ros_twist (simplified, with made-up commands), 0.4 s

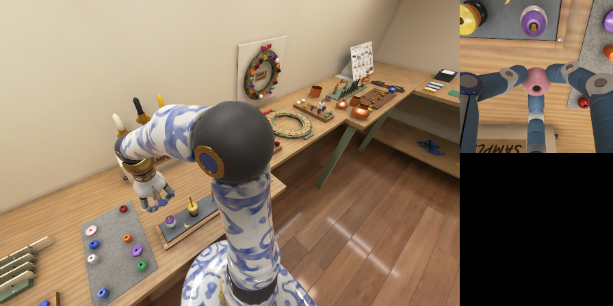R 410 100 141, 2 1 -100, 46 89 2, 22, tips 0 -18 145, 16 10 146, -17 9 146. Base. Camera 6 101 682, 58 -43 -69, -60 -80 0

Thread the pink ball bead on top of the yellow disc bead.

twist: {linear: {x: -0.085, y: -0.180, z: 0.082}, angular: {x: -0.01, y: 0.02, z: -0.08}}
gripper: {position: 0.018}
thumb: {thumb_x: 0.000, thumb_y: 0.000, thumb_z: 0.003}
index: {index_x: 0.000, index_y: 0.000, index_z: 0.000}
middle: {middle_x: 0.001, middle_y: 0.003, middle_z: 0.000}
cmd_vel: {linear: {x: 0.000, y: 0.000}, angular: {z: 0.000}}
